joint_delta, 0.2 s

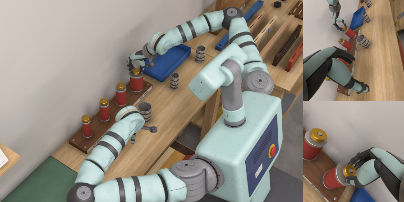R joints 116 72 -102 105 86 -57 78, 621 -200 126, 1 1 -100, 99 13 1, 22, tips 7 22 104, 22 57 105, 3 56 105. L joints 87 75 -52 140 101 -77 62, 419 102 162, 0 0 -100, -65 76 0, 69, tips 12 2 104, 18 -80 106, 3 -80 106. Torso joints 132. Base. Camera -168 884 1350, 38 -58 -72, -82 -57 3

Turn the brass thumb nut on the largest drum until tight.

R503500499502501494509499t499499500i501500500m501502500 L500500500501500500501500t500500500i500500500m500500500 B500500500
